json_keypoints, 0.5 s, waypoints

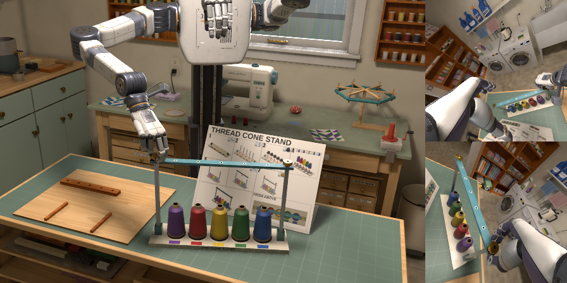R 655 -269 290, 0 0 -100, 89 46 0, 31, tips 15 24 124, 24 70 126, 7 70 125, -10 40 66, -21 39 59. L 558 -96 635, 0 0 -100, -100 0 0, 96, tips 15 12 123, 21 -106 124, 4 -106 125, -13 -107 122, -28 -104 102. Base. Camera 1805 -304 840, -90 16 -40, 17 99 2
{"right": {"points": [654.9, -268.5, 410.2, 632.1, -280.4, 290.2, 677.7, -256.9, 290.1], "thumb": [15.2, 23.6, 124.1], "index": [23.9, 69.8, 125.6], "middle": [6.5, 69.9, 125.1], "ring": [-9.7, 39.9, 65.8], "little": [-21.2, 38.8, 59.3]}, "left": {"points": [557.7, -95.8, 755.0, 499.6, -96.0, 635.0, 615.6, -95.9, 635.0], "thumb": [15.1, 12.0, 123.1], "index": [21.1, -105.7, 124.2], "middle": [4.0, -106.2, 125.3], "ring": [-12.5, -106.9, 121.6], "little": [-28.1, -104.4, 102.2]}, "base": [0.0, 0.0, 0.000]}

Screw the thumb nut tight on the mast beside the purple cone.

{"right": {"points": [655.5, -269.1, 411.0, 640.9, -281.9, 291.0, 670.7, -256.3, 291.1], "thumb": [15.0, 27.6, 124.4], "index": [23.9, 63.8, 125.6], "middle": [6.5, 62.4, 125.2], "little": [-20.9, 38.9, 58.8]}, "left": {"points": [557.4, -96.1, 755.1, 499.4, -96.2, 635.1, 615.4, -96.1, 635.1]}, "base": [0.0, -0.1, 0.000]}
